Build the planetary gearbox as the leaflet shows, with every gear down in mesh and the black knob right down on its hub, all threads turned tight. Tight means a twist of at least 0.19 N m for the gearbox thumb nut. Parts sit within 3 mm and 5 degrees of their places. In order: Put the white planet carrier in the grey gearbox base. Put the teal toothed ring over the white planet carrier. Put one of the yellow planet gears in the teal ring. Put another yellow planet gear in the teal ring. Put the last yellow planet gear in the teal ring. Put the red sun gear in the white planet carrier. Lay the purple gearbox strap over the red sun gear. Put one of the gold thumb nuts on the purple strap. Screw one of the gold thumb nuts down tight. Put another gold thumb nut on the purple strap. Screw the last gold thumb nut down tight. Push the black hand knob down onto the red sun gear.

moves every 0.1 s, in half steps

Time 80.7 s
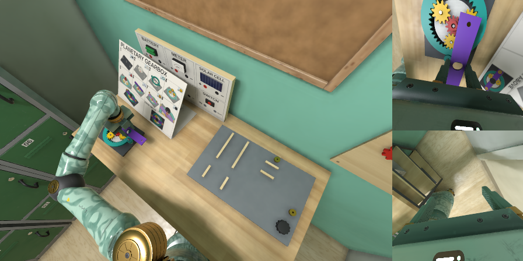C564 R624651133500600500546500411110e582623081 L415677337501600499558500581035e394639270

L404510528
L425508517
L450506507
L476502503
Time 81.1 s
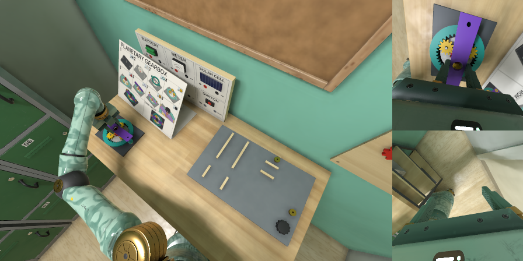C564 R624651133500600500546500411110e582624081 L399679341500600500558500581035e395642271

L490500501500500500500
hold
hold
L500504500
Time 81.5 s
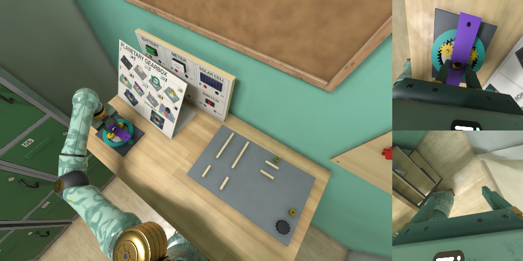C564 R624651133500600500546500411110e582624081 L398679341500600500558500581035e395642271

L500508500
L500514500
L500518500
hold
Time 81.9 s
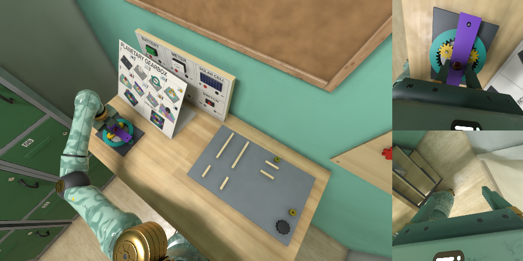C564 R624651133500600500546500411110e582624081 L398681341500600500558500581035e395644271

hold
hold
L500504500
L498510500500502500500
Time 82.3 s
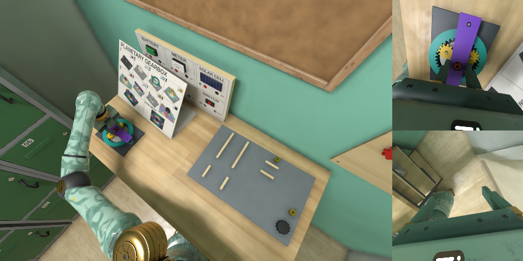C564 R624651133500600500546500411110e582624081 L398683341500600500558500581035e396644271

L498514498e504516502
L500514498
L500510500
hold
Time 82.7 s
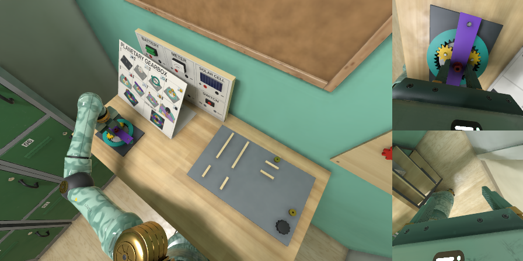C564 R624651133500600500546500411110e582624081 L398685341500600500559500581035e396647271

hold
hold
L498502500500500500511
hold
hold
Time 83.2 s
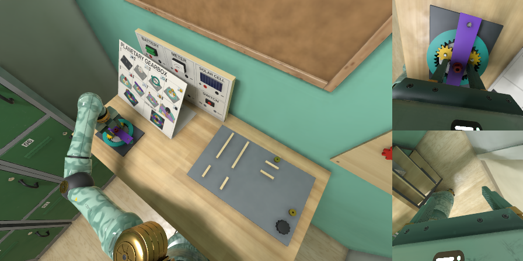C564 R624651133500600500546500411110e582624081 L398686341500600500559500581046e396647271

hold
L500486498
L500466500
L518450495500494500494
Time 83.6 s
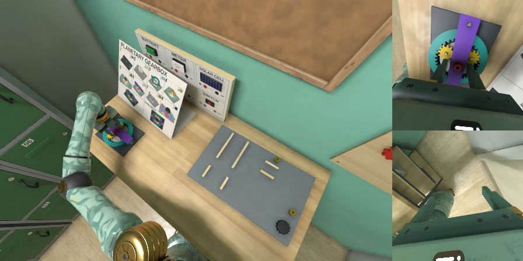C564 R624651133500600500546500411110e582624081 L398683341500600500559500581046e396645271

L547446483500488500500
L579458473500480500500e485462487
L598478468500476500500e489472489
L606494465500474500500e494474494
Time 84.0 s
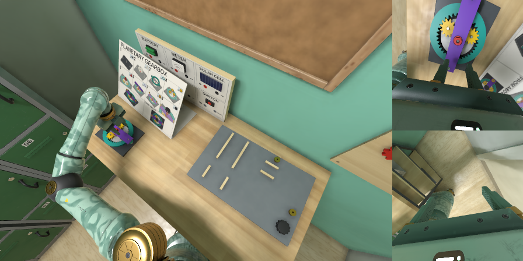C564 R624651133500600500546500411110e582623081 L413674336500600501548500588040e393637269

L610500463500472500500e498472502
L610500463500472498500e505472512
L610500463498472498500e509474519
L612500467498472498500e518474531
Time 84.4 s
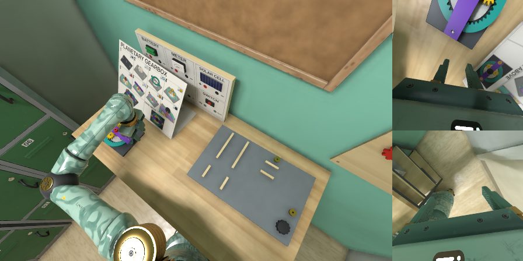C564 R624651133500600500546500411110e582624081 L435675328499600500529500596040e394631271

L614500469500472498500e524474539
L614502471500472498500e533478546
L617502473500472498500e546482557
L617502477500472498500e552486561
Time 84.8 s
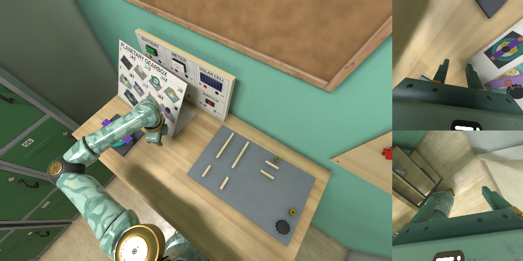C564 R624651133500600500546500411110e582624081 L459675322499600500509500600040e400626280

L615502479500472498500e562492564
L615504479500472498500
L617504481500472498500
L615504481500474498500
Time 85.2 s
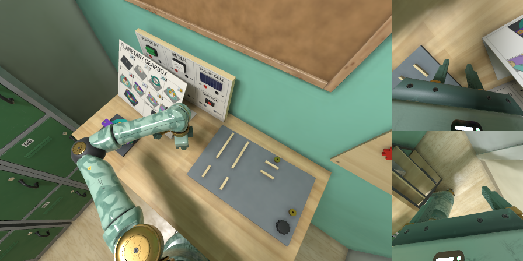C564 R624651133500600500546500411110e582624081 L483676318499600500489500599040e415625294

L615504483500474498500
L615504483500472500500
L613504483500472500500
L615502481502472498500
